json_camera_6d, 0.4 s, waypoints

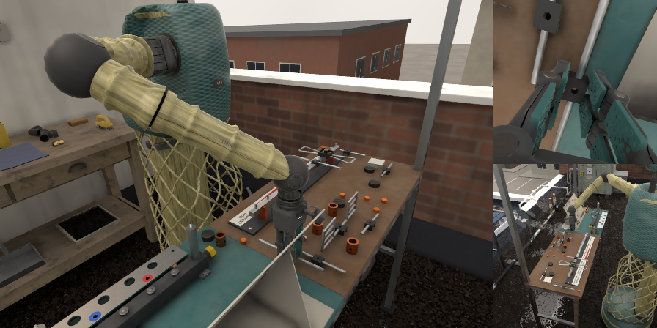R 116 230 803, 6 90 43, -62 37 -69, 23. Base. Camera 616, -5 -90 -44
{"arm": {"position": [0.116, 0.230, 0.803], "rotation": [0.780, 0.228, -0.583, -0.623, 0.374, -0.687], "gripper": 0.023}, "base": [0.000, 0.000, 0.000]}

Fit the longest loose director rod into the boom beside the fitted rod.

{"arm": {"position": [0.132, 0.152, 0.828], "rotation": [0.775, 0.237, -0.586, -0.629, 0.372, -0.682], "gripper": 0.013}, "base": [0.000, 0.000, 0.000]}
